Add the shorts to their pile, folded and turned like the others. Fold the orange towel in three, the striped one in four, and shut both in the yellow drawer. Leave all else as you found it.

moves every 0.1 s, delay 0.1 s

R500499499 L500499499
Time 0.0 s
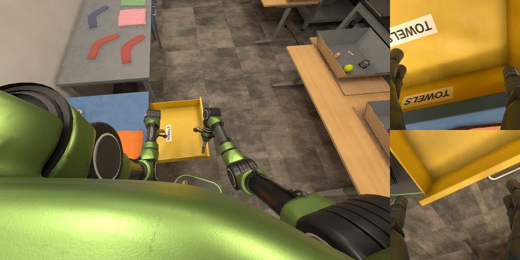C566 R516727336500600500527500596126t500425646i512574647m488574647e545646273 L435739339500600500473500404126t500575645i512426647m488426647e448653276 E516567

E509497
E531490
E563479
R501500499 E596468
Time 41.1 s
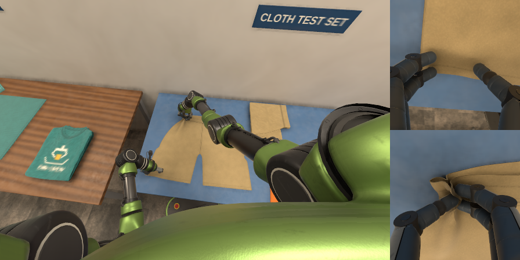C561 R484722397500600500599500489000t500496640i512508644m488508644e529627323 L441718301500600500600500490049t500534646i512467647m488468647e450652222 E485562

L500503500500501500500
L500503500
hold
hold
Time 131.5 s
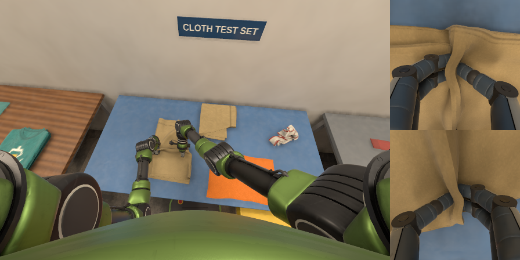C562 R482736332500600501509499600001t500491642i512509645m488510645e526636288 L437736335500600500510500600002t500509642i512490645m488489645e448653236 E500562

R501486499503500500500 L500486499
R502485498503500499500 L501484498m500521490
R501484499503500499500 L501483499
R501483499503500500500 L501483499
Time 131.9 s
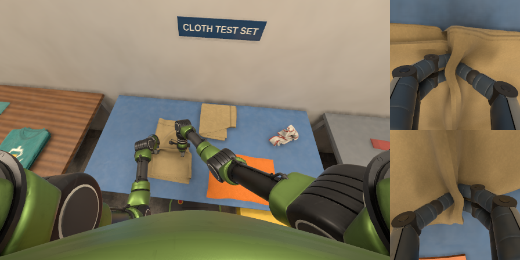C562 R482731332500600504509496600001t500491642i512509645m488510645e529639283 L437731334500600500510500600002t500508642i512490645m488490645e448652234 E500562

R501483499503500500500 L500483500
R501483499504500500500 L500483499
R501483498 L501483499
R501484498503500500500m500480490 L501484499
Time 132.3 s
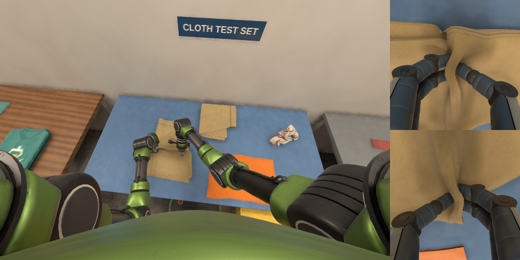C562 R482726332501600508509492599001t500491642i512509645m488510645e532642278 L437726334500600500510500600002t500508642i512490645m488490645e449652233 E500562

R501485498503500500500 L501485499
R501486499503500499500 L501486499
R500488499 L501487499
R500490499502500500500 L501489499
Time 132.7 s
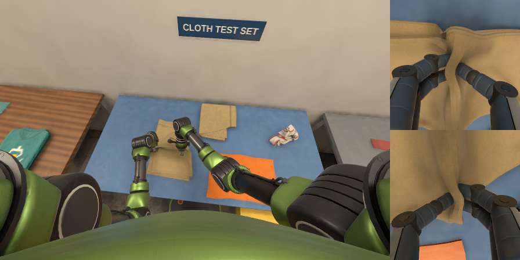C562 R482721332501599511509489599001t500491642i512509645m488510645e534644276 L437722334500600500510500600002t500508642i512490645m488490645e449652232 E500562

R500493499
L500496500
hold
R501499499
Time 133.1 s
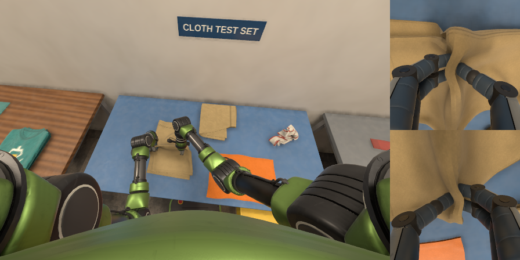C562 R482720332501599512509488599001t500491642i512509645m488510645e534644275 L437720335500600500510500600002t500508642i512490645m488490645e449652232 E500562

L501499499
hold
R501496499501500500500 L501495498503500500500
R501491499503501502500 L500489498508499500500
R501484498506501503500 L500483497511499499500
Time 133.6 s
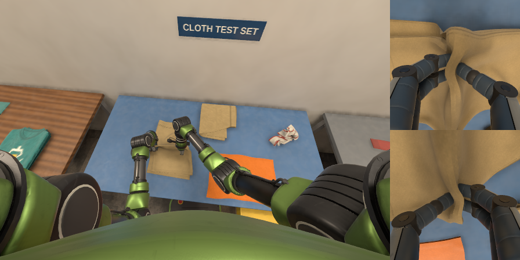C562 R482719332500599513509487599001t500491642i512509645m488510645e535645274 L437719335500600503509497600002t500508642i512490645m488490645e449652231 E500562

R501479498508501504500 L501478497510499499500
R501476497510501504500 L501475498508500499500
R502474497511501504500 L501473498507500500500
R501472498512501503500 L501472499506500500500t500477487
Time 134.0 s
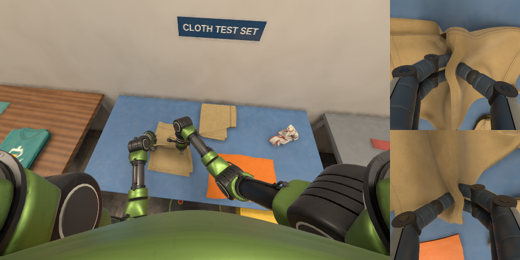C562 R482712332496597523511478597001t500491642i512509645m488510645e539648268 L437712334501599513509487599001t500508642i512490645m488490645e450651225 E500562

R501470499512500503500 L501471498506500499500
R501469498512500503500 L501469499506500499500
R501469498511501504500 L500468498507500499500
R501469497511501504500 L500468498507500499500
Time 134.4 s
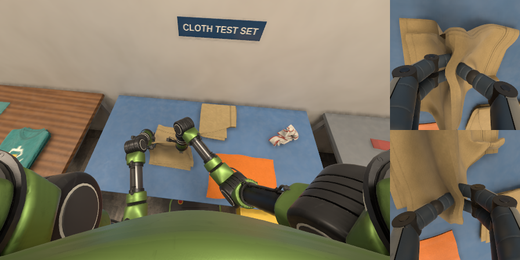C562 R482702332493593535513466593001t500491642i512509645m488510645e543650262 L437702334502598520509480598001t500508642i512490645m488490645e451650221 E500562

R501469498510501503500i500480490 L500468498507500500500
R501469498510501503500 L501468499506500500500
R501469498510501503500 L501469499506500500500
R501470498510501503500m500479490 L501470499506500499500
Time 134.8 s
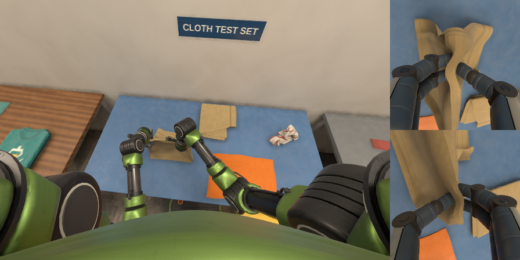C562 R482692332490588545516456589001t500491642i512509645m488510645e546651258 L437692335502596527509473596001t500508642i512490645m488490645e452650218 E500562

R501471498509501503500 L501471499505501499500
R501472498508502503500t500523487 L501472500505501500500
R501473498507503504500 L502473501505502500500
R502475498506504504500 L503474504505504501500
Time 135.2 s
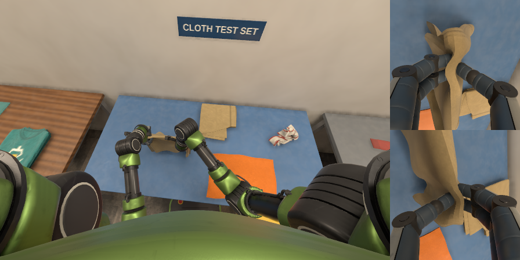C562 R482683332487583554519449584001t500492642i512509645m488511646e548652255 L437683335502595532509468594001t500508642i512490645m488490645e453649217 E500562

R502476498504505504500 L503475506504505501500
R502477498503506504500 L504476509504507502500
R503478498502507504500 L504478510504507502500
R503480498502507505500 L505480511504508503500
